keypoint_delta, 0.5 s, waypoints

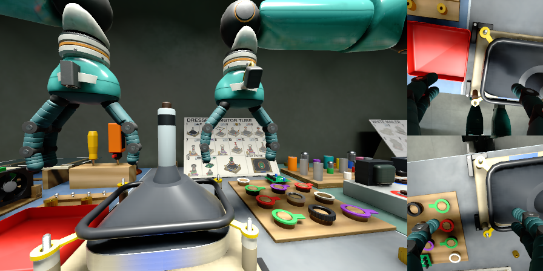R 66 43 259, 0 100 0, -100 0 -5, 108, tips 0 -62 146, 12 62 147, -12 62 147. L -182 43 218, 0 100 0, 98 0 19, 109, tips 0 64 146, 12 -63 147, -12 -63 147. Base. Head -7 2. Camera 199, 0 4 100, 100 0 0

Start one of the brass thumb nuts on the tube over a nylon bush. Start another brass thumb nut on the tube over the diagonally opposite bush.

R623518484461501456539500542t500513500i500478500m500478500 L526502624456500527542499475t500487500i500520500m500521500 B500500500 E500500
